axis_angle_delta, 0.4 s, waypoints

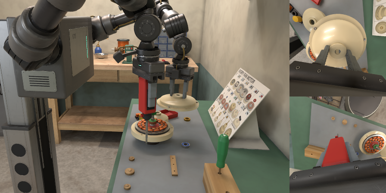R 417 -261 294, 0 0 -100, -54 84 0, 42. L 528 61 213, -1 0 -100, 88 -47 -1, 48. Base. Camera 463 -957 539, -7 95 -32, 100 8 2

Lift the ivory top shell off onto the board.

right position: -0.1 0.0 0.1; gripper: 3.0
left position: 6.0 3.5 -4.7; rotation: 0.16 -0.96 0.22 0.5; gripper: 3.8
base: 0.0 0.0 0.0
